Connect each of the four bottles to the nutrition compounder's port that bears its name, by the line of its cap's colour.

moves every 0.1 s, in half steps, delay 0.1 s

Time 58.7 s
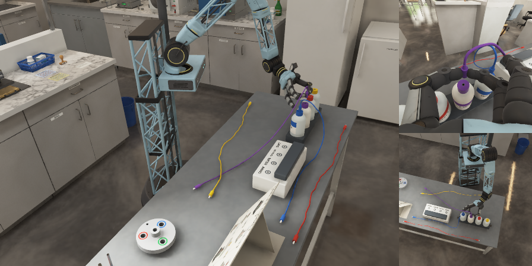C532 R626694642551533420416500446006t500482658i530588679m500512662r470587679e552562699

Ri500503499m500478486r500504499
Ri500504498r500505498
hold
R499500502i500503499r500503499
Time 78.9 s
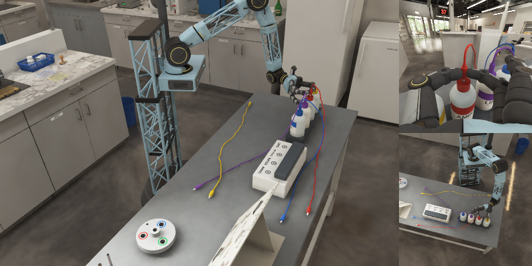C532 R637700662551500414414500449006t500482658i530595676m500511662r470594676e570589723

Rt500522483m500466472
Rt500524482m500464470
R498502499496500498500
R497502501493500496500
R499506502493500496500
R498508499495500497500
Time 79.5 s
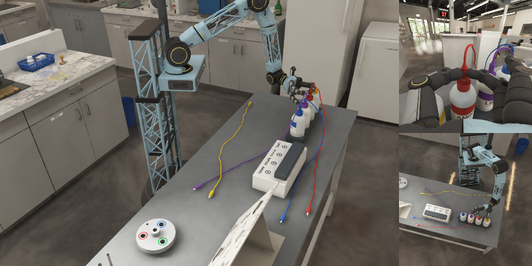C532 R637701663551496414414500449006t500482658i530595676m500512662r470594676e571592724

R498512499e508516497
R500514500
R500516500
R498516499
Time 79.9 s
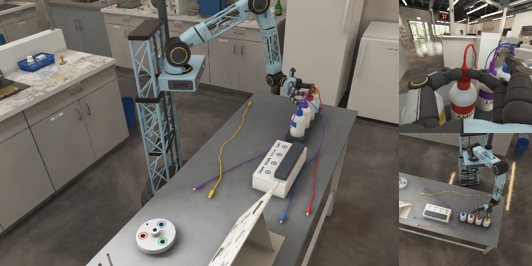C532 R637703663551495414414500449006t500482658i530594676m500511662r470594676e572594724

R497512496
hold
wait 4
R499504497
R499502497
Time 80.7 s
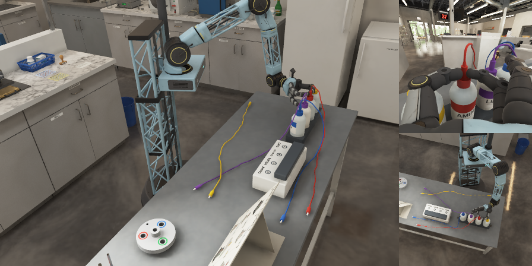C532 R637703663551495414414501449006t500482658i530594676m500511662r470594676e572594724

R499498497
R499496497
R501496498
hold
